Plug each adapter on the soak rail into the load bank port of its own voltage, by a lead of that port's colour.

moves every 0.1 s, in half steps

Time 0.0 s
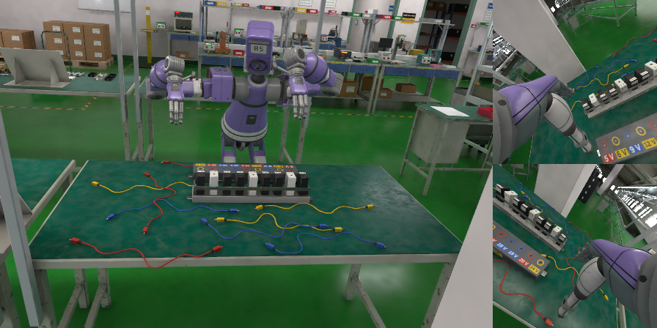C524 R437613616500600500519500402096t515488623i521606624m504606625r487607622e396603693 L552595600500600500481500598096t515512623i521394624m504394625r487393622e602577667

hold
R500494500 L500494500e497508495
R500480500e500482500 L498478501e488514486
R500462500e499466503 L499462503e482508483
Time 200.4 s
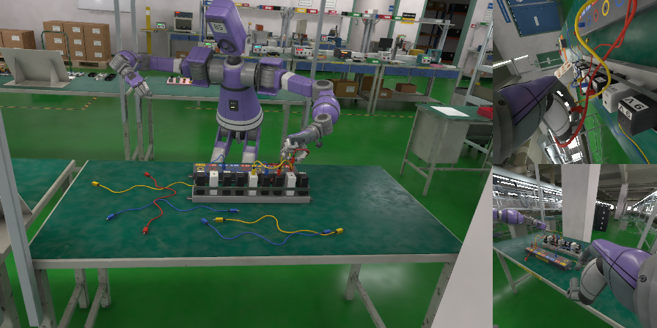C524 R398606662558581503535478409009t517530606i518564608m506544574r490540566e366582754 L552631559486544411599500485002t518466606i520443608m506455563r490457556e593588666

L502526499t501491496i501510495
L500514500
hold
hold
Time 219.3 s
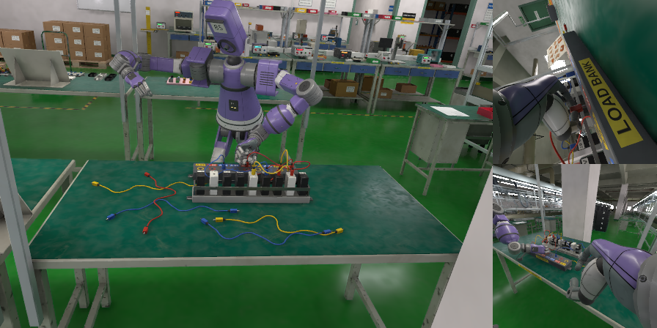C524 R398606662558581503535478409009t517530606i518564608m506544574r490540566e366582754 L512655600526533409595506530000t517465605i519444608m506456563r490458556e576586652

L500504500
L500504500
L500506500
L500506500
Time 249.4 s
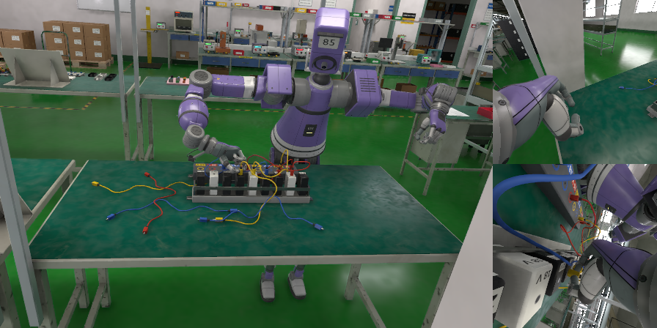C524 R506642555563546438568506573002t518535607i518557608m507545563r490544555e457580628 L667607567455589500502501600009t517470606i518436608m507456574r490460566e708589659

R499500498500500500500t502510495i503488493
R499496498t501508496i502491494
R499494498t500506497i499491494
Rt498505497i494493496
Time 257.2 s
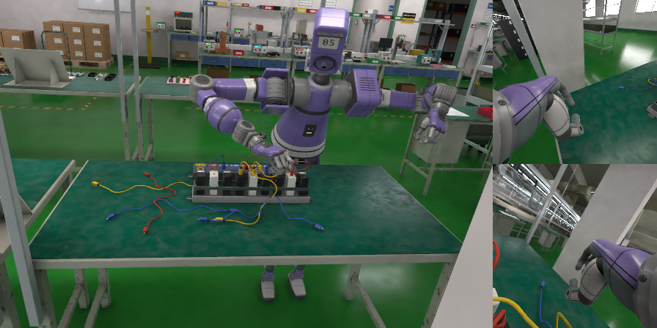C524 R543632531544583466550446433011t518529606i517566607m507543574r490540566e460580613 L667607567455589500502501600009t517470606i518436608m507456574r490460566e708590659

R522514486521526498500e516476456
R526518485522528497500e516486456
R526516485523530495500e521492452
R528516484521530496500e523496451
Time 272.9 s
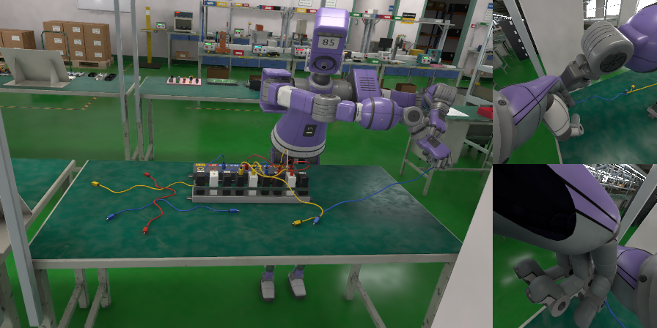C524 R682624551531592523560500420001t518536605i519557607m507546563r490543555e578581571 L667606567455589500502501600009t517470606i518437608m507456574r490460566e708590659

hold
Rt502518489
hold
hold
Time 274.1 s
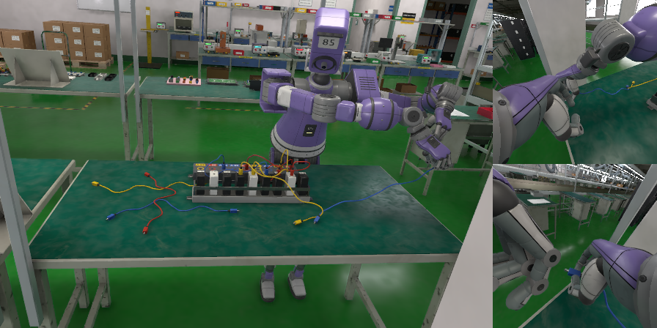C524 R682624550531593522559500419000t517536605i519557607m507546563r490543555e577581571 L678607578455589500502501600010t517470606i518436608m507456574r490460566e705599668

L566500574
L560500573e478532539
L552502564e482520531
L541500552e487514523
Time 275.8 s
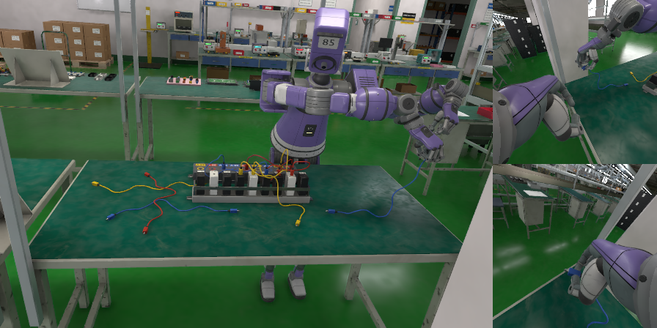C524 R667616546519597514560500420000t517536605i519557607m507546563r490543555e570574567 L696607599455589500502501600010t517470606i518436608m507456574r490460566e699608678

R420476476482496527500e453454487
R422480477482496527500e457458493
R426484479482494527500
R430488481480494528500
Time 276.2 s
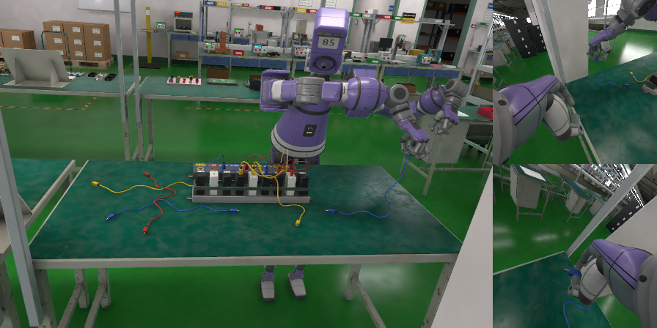C524 R650612540499600499563500422000t517536605i519557607m507546563r490543555e560565565 L696607599455589500502501600010t517470606i518436608m507456574r490460566e699608678

R435492481478496529500
R437494481477496527500e476486497
R447498485479496526500e481496496
R452500486480496525500e486498497
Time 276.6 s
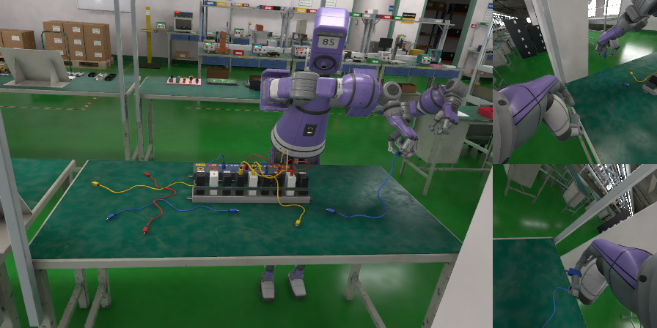C524 R636611536479596482565500424000t517536605i519557607m507546563r490543555e554562564 L696607599455589500502501600010t517470606i518436608m507456574r490460566e699608678

R461502488483496521500e488504496
R469502489485498517500e491506497
R480502494489498512500
R488502496493498507500
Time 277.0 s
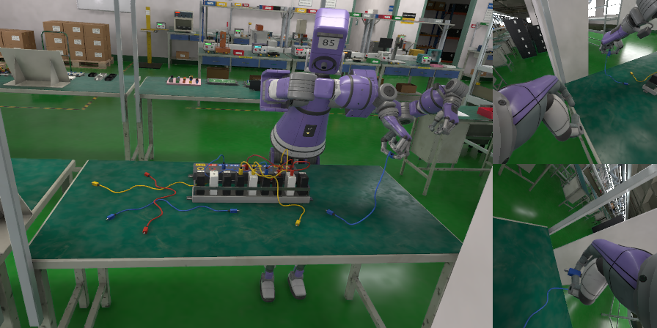C524 R629611534469591472567499426000t517536605i519557607m507546563r490543555e552562564 L696607599455589500502501600010t517470606i518436608m507456574r490460566e699608678

R493500497496500505500
hold
hold
hold
B498498500
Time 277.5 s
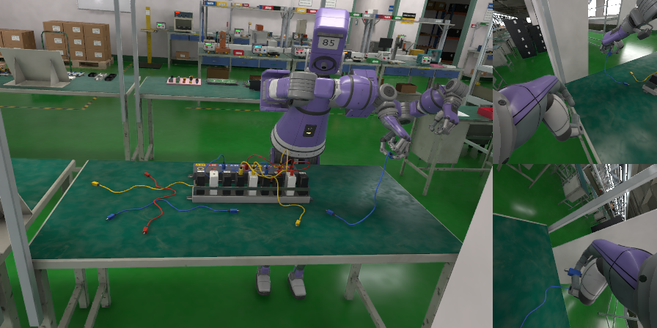C524 R629611533468590471567500426000t517536605i519557607m507546563r490543555e552562564 L696607599455589500502501600010t517470606i518436608m507456574r490460566e699608678

B494494500
B489488500
R498498504499500498500 B484482500
R495498503 B480477500
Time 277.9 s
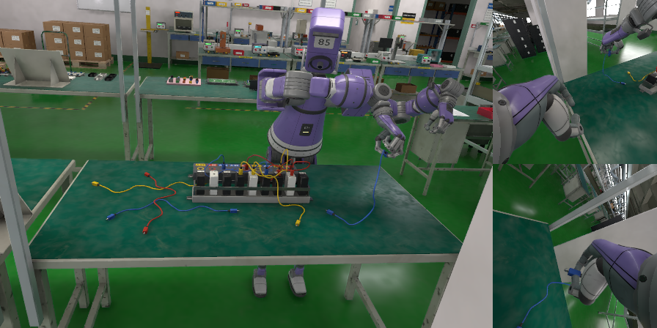C524 R624611537468590471567500426000t517536605i519557607m507546563r490543555e547562568 L691607603455589500502501600010t517470606i518436608m507456574r490460566e694608682

B476472500
B474469500
B472467500
B470465499
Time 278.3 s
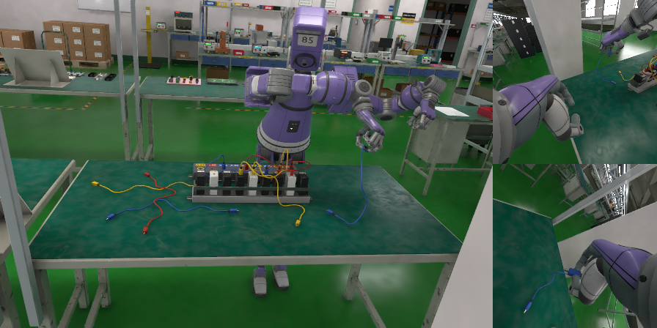C524 R609611547468590471567499426000t517536605i519557607m507546563r490543555e532562577 L677607613455589500502501600010t517470606i518436608m507456574r490460566e679608692

B469465499
B470466500
B471467500
B474470500
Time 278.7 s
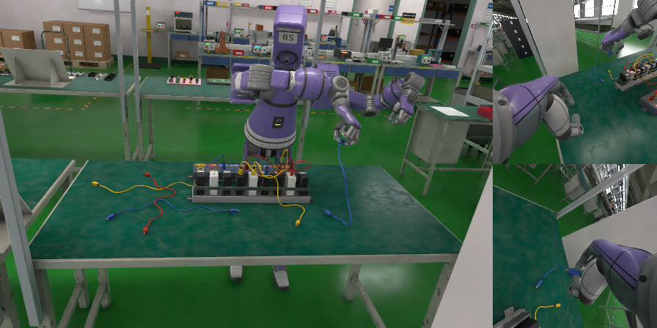C524 R592611559468590471567499425000t517536605i519557607m507546563r490543555e515562589 L660607624455589500502501600010t517470606i518436608m507456574r490460566e662608703

B477473500
B480477500
B485483500
B489488500
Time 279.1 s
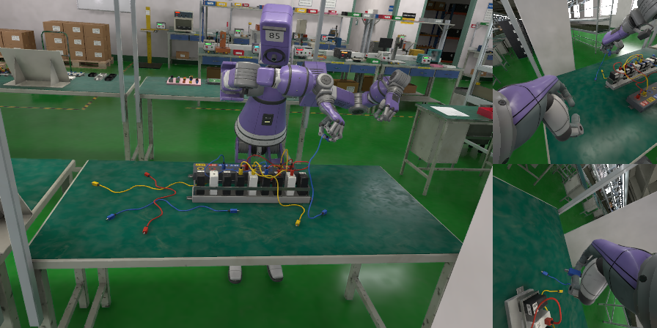C524 R580611567468590470567499426000t517536605i519557607m507546563r490543555e504562597 L648606632455589500502501600010t517470606i518436608m507456574r490460566e651608711

B494493500
hold
Rt503518488i503483490
hold
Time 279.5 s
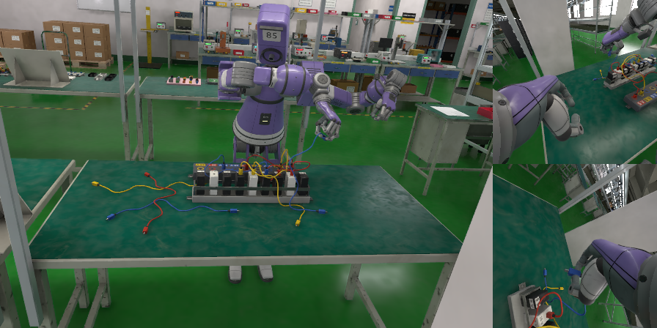C524 R579611568468590471567499425000t517536605i519557607m507546563r490543555e502562598 L647607633455589500502501600010t517470606i518436608m507456574r490460566e649608712

hold
hold
hold
R493502497496500505500
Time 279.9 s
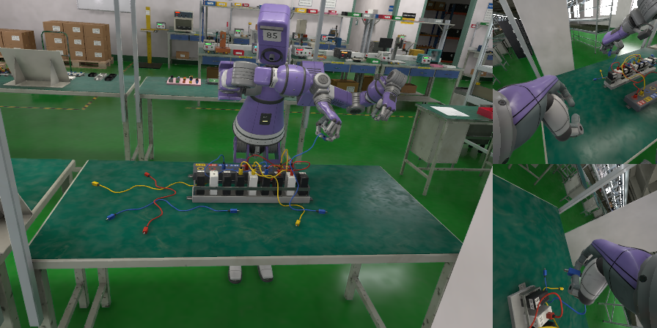C524 R579611568468590471567499425000t518536605i520557608m507546563r490543555e502562598 L647607633455589500502501600010t517470606i518436608m507456574r490460566e649608712

R485504495491498508500
R478506495485496514500
R471510493482498519500
R470514491477498523500
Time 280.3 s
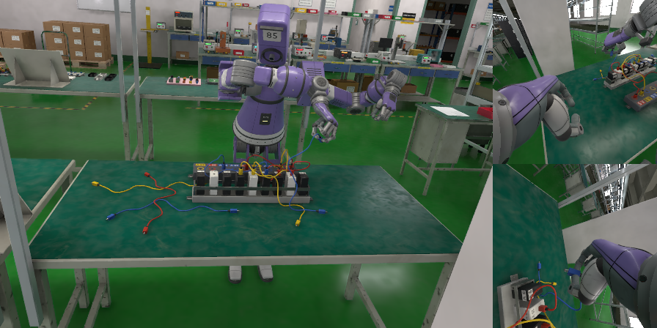C524 R574612566460583461568498427000t518536605i520557608m507546563r490543555e502560599 L647607633455589500502501600010t517470606i518436608m507456574r490460566e649608712

R470518491476496525500
R472522490474496526500e510506501
R475526490473498525500e515520497
R480532494475498524500e517538493
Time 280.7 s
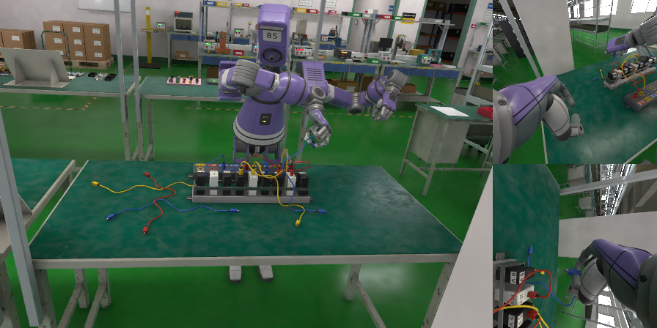C524 R567616563447565445570497429000t518536605i520557608m507546563r490543555e504562599 L647607633455589500502501600010t517470606i518436608m507456574r490460566e649608712

R482538495473498525500e519544492
R487548494475498524500e524550496
R489552495477498523500e525554498
R493556497482498517500e519564497
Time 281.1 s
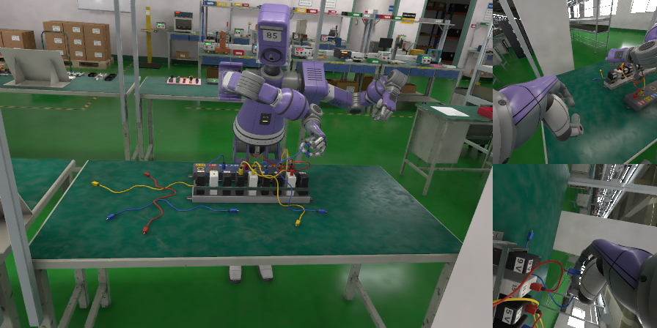C524 R563625562438543434572497431000t518536605i520557608m507546563r490543555e508573598 L647607633455589500502501600010t517470606i518436608m507456574r490460566e649608712

R499552498488500510500e513562498
R499542498493500507500e507546500
R500526500t503518490i503481488e500532500
R500514500
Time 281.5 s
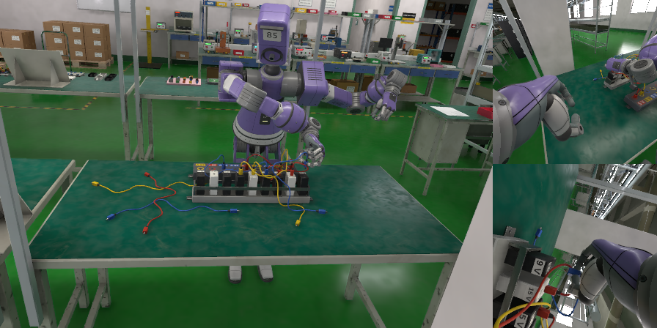C524 R563634561436535431572496431000t518536605i519557608m507546563r490543555e510584597 L647607633455589500502501600010t517470606i518436608m507456574r490460566e649608712

hold
hold
hold
hold
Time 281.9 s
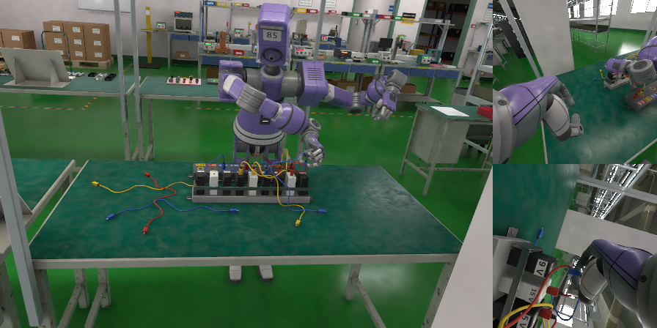C524 R563634561436535431572496431000t517536606i519556608m507546563r490543555e510584597 L647607633455589500502501600010t517470606i518436608m507456574r490460566e649608712

hold
hold
hold
R501492504501500504500
R501484509502502506500e500502500
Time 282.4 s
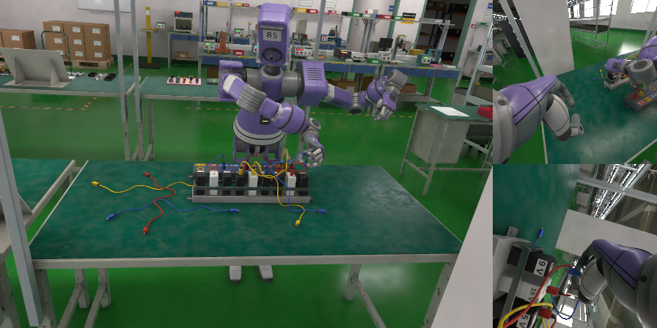C524 R563634562436535431572497431000t517536606i519556608m507546563r490543555e510584597 L647607633455589500502501600010t517470606i518436608m507456574r490460566e649608712

R502474506e493508497
R500468500e488508496
R503464498e488508496
R509468496e497512499
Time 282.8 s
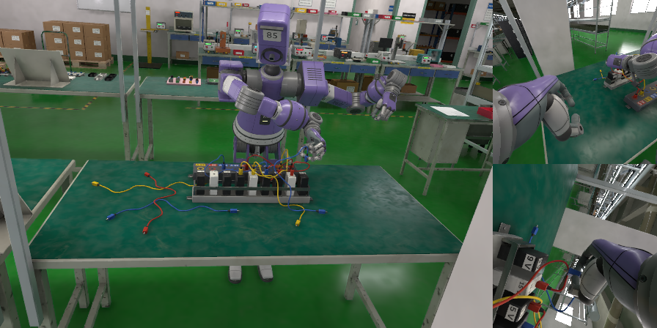C524 R564627562435534432572499431000t517536606i519556608m507546563r490543555e508585597 L647607633455589500502501600010t517470606i518436608m507456574r490460566e649608712

R519478497e507520503
R526490495e513524506
R528506496e517532508
R527520497e519540511
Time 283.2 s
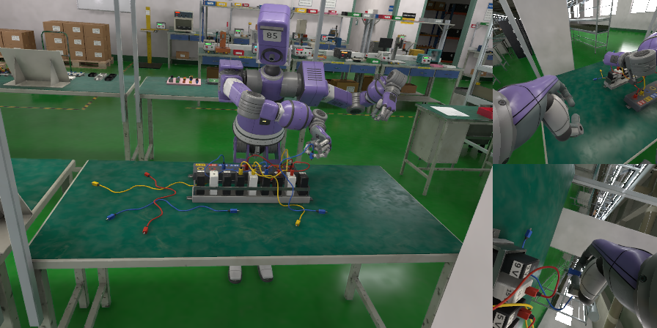C524 R569625561435534432572499430000t517536606i519556608m507546563r490543555e511591598 L647607633455589500502501600010t517470606i518436608m507456574r490460566e649608712

R522534497e513550513
R514542496e506554513
R505540497e502546511
R499536498e497542509
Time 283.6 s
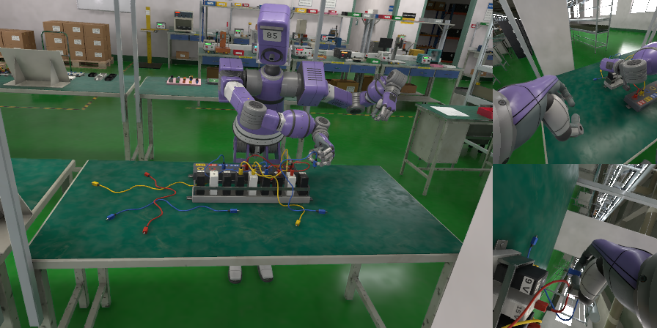C524 R572633561435534432572499430000t517536606i519556608m507546563r490543555e513602601 L647607633455589500502501600010t517470606i518436608m507456574r490460566e649608712

R497528499e493534507
R497518499e494524506
R499508498e497512502
hold
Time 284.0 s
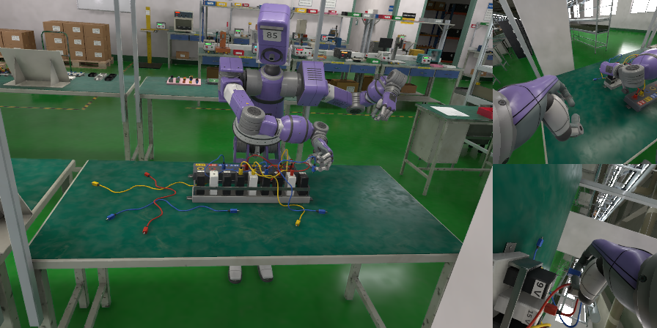C524 R571637560435534432572499430000t517536606i519556608m507546563r490543555e512607602 L647607633455589500502501600010t517470606i518436608m507456574r490460566e649608712

R500500500
hold
hold
R488502500
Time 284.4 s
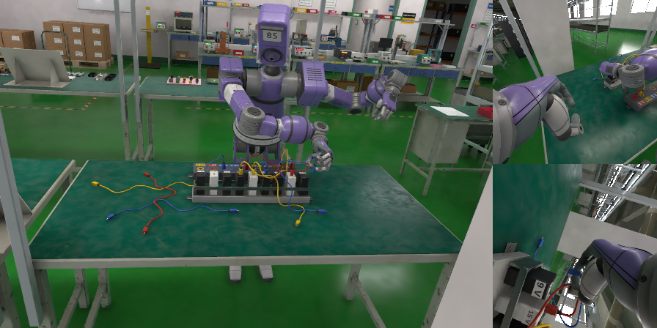C524 R571637560435534432572499431000t517536606i519556608m507546563r490543555e512607602 L647607633455589500502501600010t517470606i518436608m507456574r490460566e649608712

R477502501498498501500e476514497
R468504499e467524498
R467504500499500503500e467528500
R474504500e472524501
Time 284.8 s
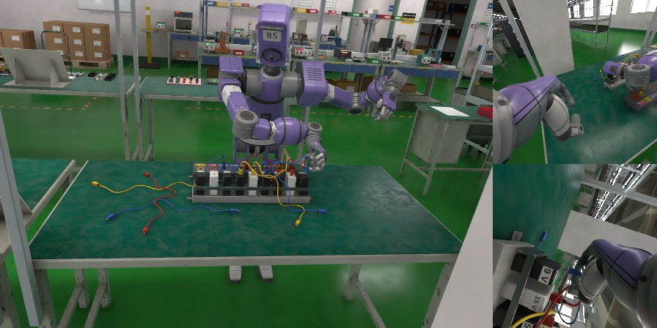C524 R565638560435533431572499431000t517536606i519556608m507546563r490543555e506611601 L647607633455589500502501600010t517470606i518436608m507456574r490460566e649608712

R483504499e482518502
R493500500
R497500499
hold
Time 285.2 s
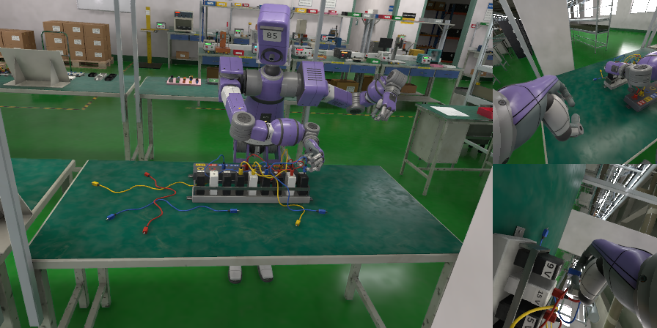C524 R563638560435533431572499431000t517536606i519556608m507546563r490543555e503614601 L647607633455589500502501600010t517470606i518436608m507456574r490460566e649608712

hold
hold
R500500500501500497500
R499502498e496514505
R499504498502500499500e496520508
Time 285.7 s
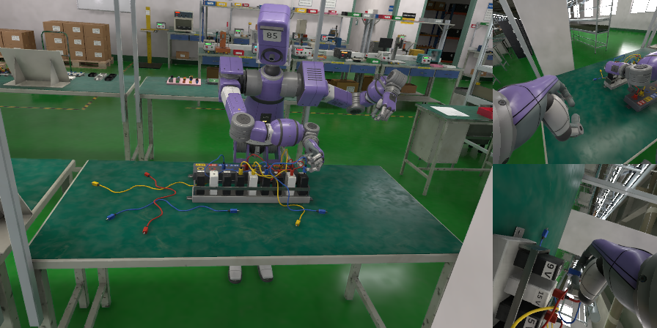C524 R563639560435534432572499431000t517536606i519556608m507546563r490543555e503615602 L647607633455589500502501600010t517470606i518436608m507456574r490460566e649608712

R499506498e498516508
R500506500e499510506
R500506500
hold
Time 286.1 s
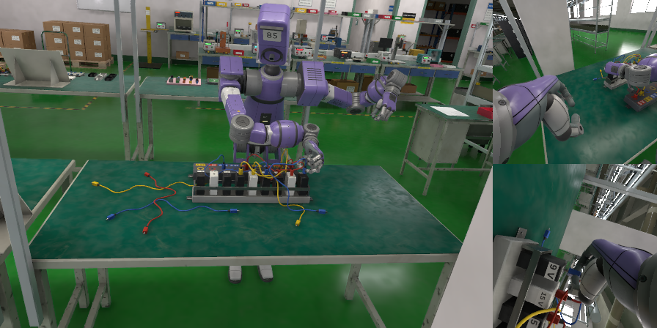C524 R563640560435534432572499431000t517536606i519556608m507546563r490543555e503617603 L647607633455589501502501600010t517470606i518436608m507456574r490460566e649608712

R500504500
R500504500
R500506500
R498506501
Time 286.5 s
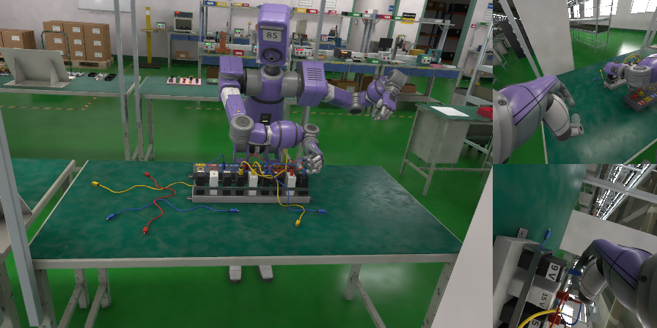C524 R563640560435534432572499431000t517536606i519556608m507546563r490543555e503618603 L647607633455589500502501600010t517470606i518436608m507456574r490460566e649608712

R498506501
R498508501
hold
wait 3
R498508501
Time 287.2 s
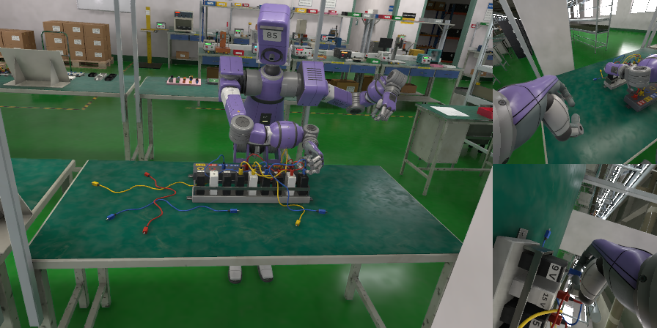C524 R563640560435534432572498431000t517536606i518557608m507546563r490543555e503618603 L647607633455589500502501600010t517470606i518436608m507456574r490460566e649608712

R497510502
R497512502
R498512501
R498514501
